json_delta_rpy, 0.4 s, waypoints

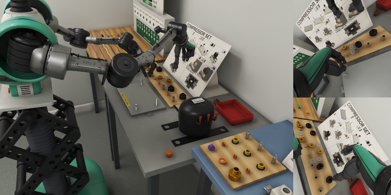R 668 -34 977, 0 0 -100, 80 60 0, 86, tips 15 -4 124, 23 94 126, 6 99 125, -10 40 66, -21 39 60. L 532 69 889, 1 0 -100, -99 -16 -1, 3, tips 15 -38 124, 24 -56 125, 6 -54 125, -9 -40 59, -21 -39 53. Base. Camera 127 -993 1485, 30 78 -55, 93 -36 -1

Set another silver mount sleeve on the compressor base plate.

{"right": {"position": {"x": -52.1, "y": 33.8, "z": -75.5}, "rotation": {"roll": 0.0, "pitch": -0.1, "yaw": 10.1}, "grip": 0.51, "thumb": {"thumb_x": 0.0, "thumb_y": 21.1, "thumb_z": -0.2}, "index": {"index_x": 0.5, "index_y": -19.2, "index_z": 0.0}, "middle": {"middle_x": 0.0, "middle_y": -19.6, "middle_z": 0.0}, "ring": {"ring_x": -0.1, "ring_y": 0.0, "ring_z": 0.3}, "little": {"little_x": 0.0, "little_y": 0.2, "little_z": 0.5}}, "left": {"position": {"x": -95.2, "y": 27.4, "z": -0.7}, "rotation": {"roll": 0.1, "pitch": 0.4, "yaw": 0.1}, "grip": 0.00, "thumb": {"thumb_x": 1.0, "thumb_y": -11.0, "thumb_z": -3.0}, "index": {"index_x": -2.1, "index_y": 6.0, "index_z": -2.1}, "middle": {"middle_x": -0.2, "middle_y": 4.4, "middle_z": -1.8}, "ring": {"ring_x": -1.0, "ring_y": -1.0, "ring_z": -2.0}, "little": {"little_x": 0.0, "little_y": -1.0, "little_z": -2.0}}, "base": {"forward": 0.1, "left": 0.2, "turn_left": 0.0}}
